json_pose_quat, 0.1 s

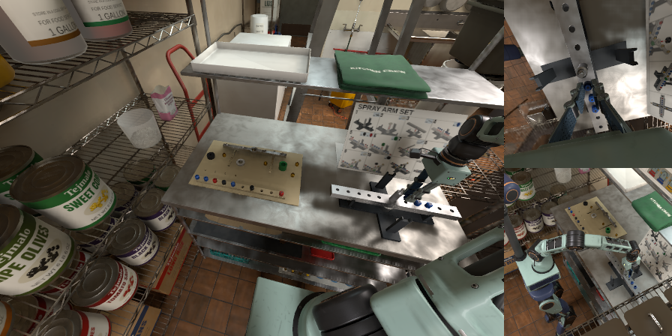R 490 -308 119, 1 0 -100, 100 0 1, 18. Base. Camera -4 154 678, 65 16 -75, 24 -97 0
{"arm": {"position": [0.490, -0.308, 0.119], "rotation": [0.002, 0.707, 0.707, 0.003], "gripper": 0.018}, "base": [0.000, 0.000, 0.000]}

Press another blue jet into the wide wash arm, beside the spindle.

{"arm": {"position": [0.489, -0.317, 0.111], "gripper": 0.000}}
